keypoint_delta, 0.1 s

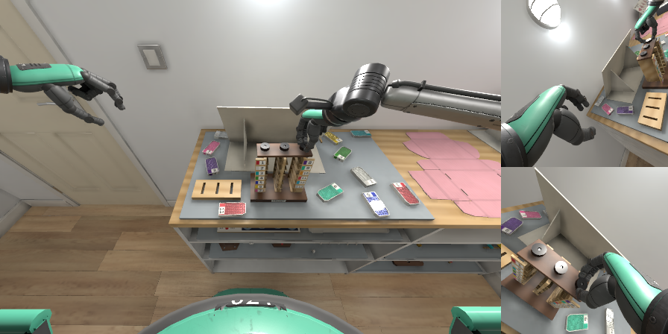R 158 312 375, -1 100 0, -12 0 99, 19, tips 15 30 124, 24 64 125, 6 65 125, -10 41 58, -21 40 52. L -341 205 367, 22 94 26, -61 34 -71, 42, tips 15 -18 125, 24 -76 126, 6 -76 125, -10 -40 66, -21 -39 60. Base. Head 0 45. Camera 541, 0 74 68, 100 0 0

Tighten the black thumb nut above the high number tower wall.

R499499500487501517513501485t501509498i499497499m500494498r499500499l500501499 L500500500497501497503498503t500501500m500501500r500500500l500500500 B500500500
